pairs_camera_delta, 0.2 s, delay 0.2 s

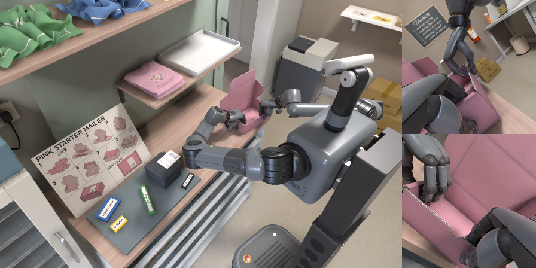R 333 -94 1545, -7 67 74, -70 -56 44, 0, tips 17 39 123, 24 52 124, 6 52 124, -13 50 121. L 198 -41 1508, 24 53 81, -75 64 -20, 14, tips 16 -35 121, 25 -66 124, 6 -65 125, -14 -65 121. Base. Camera 1933, 0 -71 -71

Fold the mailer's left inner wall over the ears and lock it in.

R: position x=+0 y=+4 z=+4 rotation rx=-0.4 ry=+0.2 rz=+0.0 thumb thumb_x=+4 thumb_y=+28 thumb_z=-13 index index_x=-2 index_y=-19 index_z=-10 middle middle_x=+0 middle_y=-4 middle_z=-2 ring ring_x=+0 ring_y=-5 ring_z=-2 | L: position x=+4 y=+4 z=+9 rotation rx=-8.1 ry=-7.9 rz=+6.2 grip=-13 thumb thumb_x=+4 thumb_y=-19 thumb_z=-7 index index_x=-1 index_y=+15 index_z=-5 middle middle_x=+0 middle_y=+11 middle_z=-5 ring ring_x=+0 ring_y=+5 ring_z=-1 | base forward=+0 left=+0 turn_left=+0.0
